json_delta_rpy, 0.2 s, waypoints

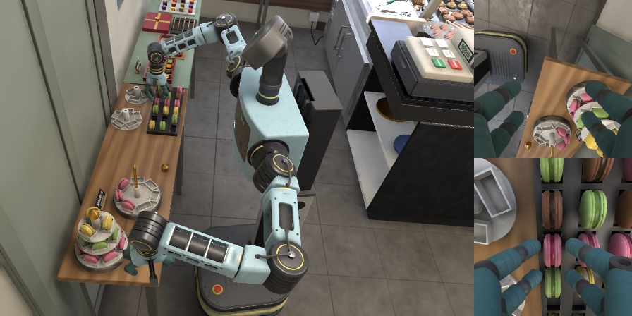R 366 -529 59, 0 0 -100, -98 18 0, 24, tips 18 -20 131, 19 20 131, -19 20 131, -19 -20 131. L 411 373 241, 2 -20 -98, 99 11 0, 63, tips 19 40 131, 19 -40 131, -19 -40 131, -19 40 131. Base. Camera 378 896 1203, -19 -66 -73, -98 16 11

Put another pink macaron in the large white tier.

{"right": {"position": {"x": 0.9, "y": -0.2, "z": -24.6}, "rotation": {"roll": 0.0, "pitch": 0.5, "yaw": -0.5}, "thumb": {"thumb_x": 0.0, "thumb_y": 0.3, "thumb_z": -0.2}, "index": {"index_x": 0.0, "index_y": 0.1, "index_z": -0.1}, "middle": {"middle_x": 0.0, "middle_y": 0.1, "middle_z": -0.1}, "ring": {"ring_x": 0.0, "ring_y": -0.1, "ring_z": -0.1}}, "left": {"position": {"x": 0.1, "y": -0.2, "z": 0.0}, "thumb": {"thumb_x": 0.0, "thumb_y": -0.1, "thumb_z": 0.4}, "index": {"index_x": 0.0, "index_y": -0.4, "index_z": 0.0}, "middle": {"middle_x": 0.0, "middle_y": -0.4, "middle_z": 0.0}, "ring": {"ring_x": 0.0, "ring_y": 0.4, "ring_z": 0.1}}, "base": {"forward": 0.0, "left": 0.1, "turn_left": 0.0}}
